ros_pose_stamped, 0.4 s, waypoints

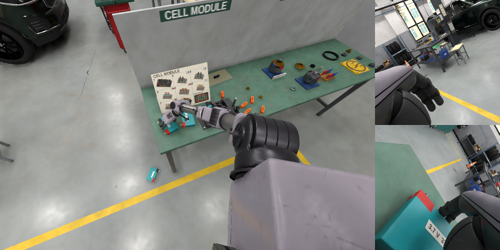R 416 -577 823, 21 -22 -95, 72 69 0, 87, tips 15 -2 125, 26 101 126, 5 98 125, -12 41 57, -27 39 52. L 229 275 984, 30 -14 -94, -95 -10 -29, 42, tips 15 -18 124, 23 -75 125, 5 -75 125, -13 -76 122, -34 -76 109. Base. Camera 173 -67 1715, 10 -51 -86, -98 -19 0
right_pose: {position: {x: 0.4160, y: -0.5775, z: 0.8226}, orientation: {x: 0.388, y: 0.909, z: -0.059, w: 0.143}}
right_gripper: {position: 0.0868}
right_thumb: {thumb_x: 0.0149, thumb_y: -0.0019, thumb_z: 0.1247}
right_index: {index_x: 0.0255, index_y: 0.1014, index_z: 0.1256}
right_middle: {middle_x: 0.0050, middle_y: 0.0984, middle_z: 0.1253}
right_ring: {ring_x: -0.0116, ring_y: 0.0412, ring_z: 0.0565}
right_little: {little_x: -0.0274, little_y: 0.0387, little_z: 0.0523}
left_pose: {position: {x: 0.2289, y: 0.2752, z: 0.9845}, orientation: {x: -0.724, y: 0.669, z: -0.158, w: 0.052}}
left_gripper: {position: 0.0417}
left_thumb: {thumb_x: 0.0152, thumb_y: -0.0183, thumb_z: 0.1239}
left_index: {index_x: 0.0230, index_y: -0.0751, index_z: 0.1252}
left_middle: {middle_x: 0.0050, middle_y: -0.0750, middle_z: 0.1253}
left_ring: {ring_x: -0.0133, ring_y: -0.0758, ring_z: 0.1217}
left_little: {little_x: -0.0341, little_y: -0.0759, little_z: 0.1093}
base: {forward: 0.0000, left: 0.0000, turn_left: 0.000}

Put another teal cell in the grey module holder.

right_pose: {position: {x: 0.4163, y: -0.5776, z: 0.8421}, orientation: {x: 0.383, y: 0.910, z: -0.063, w: 0.146}}
right_gripper: {position: 0.0726}
right_thumb: {thumb_x: 0.0161, thumb_y: 0.0315, thumb_z: 0.1241}
right_index: {index_x: 0.0246, index_y: 0.0862, index_z: 0.1287}
right_middle: {middle_x: 0.0050, middle_y: 0.0815, middle_z: 0.1247}
right_ring: {ring_x: -0.0116, ring_y: 0.0418, ring_z: 0.0560}
right_little: {little_x: -0.0273, little_y: 0.0394, little_z: 0.0509}
left_pose: {position: {x: 0.2288, y: 0.2752, z: 0.9845}, orientation: {x: -0.724, y: 0.669, z: -0.158, w: 0.052}}
left_gripper: {position: 0.0420}
left_thumb: {thumb_x: 0.0153, thumb_y: -0.0181, thumb_z: 0.1239}
left_index: {index_x: 0.0228, index_y: -0.0747, index_z: 0.1251}
left_middle: {middle_x: 0.0050, middle_y: -0.0743, middle_z: 0.1250}
left_ring: {ring_x: -0.0134, ring_y: -0.0756, ring_z: 0.1217}
left_little: {little_x: -0.0343, little_y: -0.0756, little_z: 0.1094}
base: {forward: 0.0002, left: 0.0000, turn_left: 0.000}
